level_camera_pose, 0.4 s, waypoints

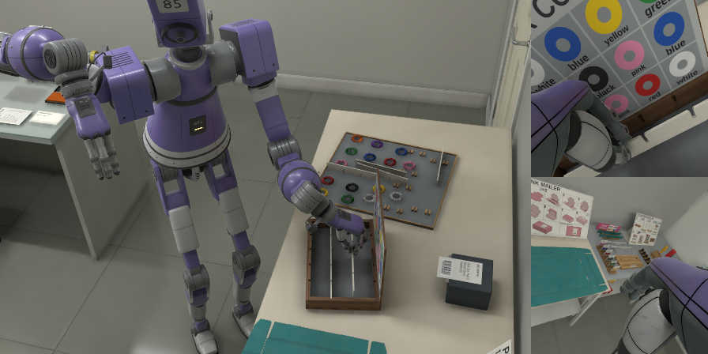R -388 826 1081, 0 100 0, 43 0 -90, 96, tips 15 -12 123, 21 106 124, 4 106 125, -13 107 122. L 170 1323 1250, 9 100 -3, -100 9 1, 0, tips 14 -40 124, 24 -52 126, 6 -54 125, -10 -43 56. Base. Camera 1397, -4 64 77, 100 6 0
R403706520500600500543500410096t500500500i500500500m500500500r500500500 L543831562509600497400509501000t500500500i500500500m500500500r500500500 B500500500

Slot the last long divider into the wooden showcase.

L542832563511599502401511500000t502480492i497510496m500509495
